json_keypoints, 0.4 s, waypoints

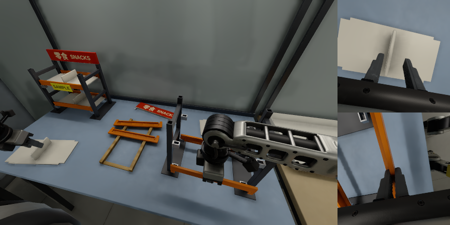R 359 -1 114, 2 -10 -99, -99 -14 -1, 7. L 209 708 71, 35 13 -93, 38 -93 1, 40. Base. Head 24 39. Camera 118 35 546, 70 32 -63, 41 -91 0
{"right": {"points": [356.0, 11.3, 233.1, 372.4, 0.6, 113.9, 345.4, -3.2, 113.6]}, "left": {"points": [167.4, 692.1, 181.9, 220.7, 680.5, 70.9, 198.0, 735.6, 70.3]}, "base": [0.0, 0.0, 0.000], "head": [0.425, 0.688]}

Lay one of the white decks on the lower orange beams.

{"right": {"points": [356.7, 11.6, 233.2, 369.8, 0.4, 114.0, 350.0, -2.4, 113.8]}, "left": {"points": [165.5, 695.6, 179.1, 218.5, 686.1, 67.8, 195.3, 740.9, 68.0]}}
